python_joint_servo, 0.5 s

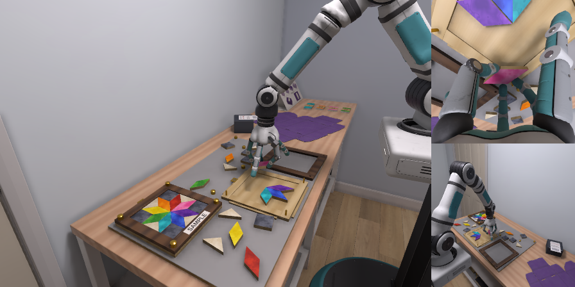R joints -15 29 114 -1 37 34, 528 127 80, 1 -1 -100, 95 -31 1, 36, tips 0 -25 146, 105 -34 136, 15 22 147, -15 21 146, -107 -35 134. Torso joints 693. Base. Camera 296 937 520, 43 -81 -40, -89 -46 -3
arm.servo_j([-0.267, 0.506, 1.986, -0.012, 0.638, 0.592])
arm.gripper.move(0.036)
arm.move_thumb(0.000, -0.025, 0.146)
arm.move_index(0.105, -0.034, 0.136)
arm.move_middle(0.015, 0.022, 0.147)
arm.move_ring(-0.015, 0.021, 0.146)
arm.move_little(-0.107, -0.035, 0.134)
torso.move(0.693)
base.move(0.000, 0.000, 0.000)

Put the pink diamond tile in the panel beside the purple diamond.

arm.servo_j([-0.366, 0.473, 2.127, -0.002, 0.542, 0.595])
arm.gripper.move(0.034)
arm.move_thumb(0.000, -0.024, 0.146)
arm.move_index(0.109, -0.035, 0.132)
arm.move_middle(0.015, 0.019, 0.146)
arm.move_ring(-0.015, 0.021, 0.145)
